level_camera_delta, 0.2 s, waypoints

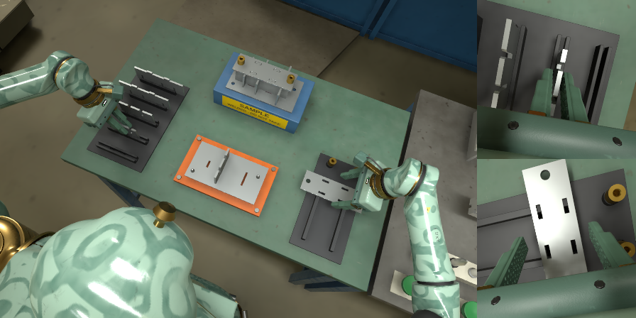R 312 804 246, -39 91 16, 39 0 92, 76. L -265 805 414, 38 91 -16, -39 0 -92, 12. Base. Camera 859, 5 92 38, 100 -5 0

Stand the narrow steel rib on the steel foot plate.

R500500500 L500500500500500500488 B500500500
